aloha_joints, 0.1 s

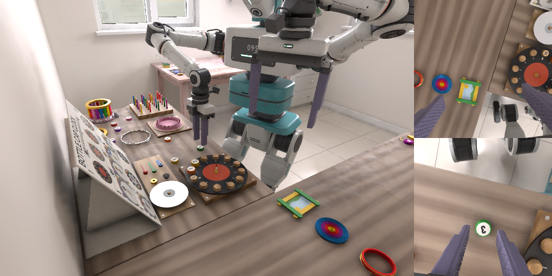R joints 102 23 -116 112 -88 67 -79, 379 -74 48, 1 0 -100, 26 97 0, 44. L joints 127 40 -114 73 -64 100 -146, 520 301 317, 0 0 -100, 9 -100 0, 128. Torso joints 310. Base. Camera 1020 494 537, -67 -56 -49, -64 77 1
[2.212, 0.701, -1.985, 1.270, -1.122, 1.737, -2.548, 1.00, 1.776, 0.403, -2.023, 1.952, -1.531, 1.162, -1.381, 0.35, 0.310, 0.000, 0.000, 0.000]

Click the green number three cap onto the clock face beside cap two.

[2.212, 0.700, -1.985, 1.269, -1.122, 1.738, -2.549, 1.00, 1.773, 0.398, -2.034, 1.949, -1.537, 1.151, -1.379, 0.35, 0.310, 0.000, 0.000, 0.000]
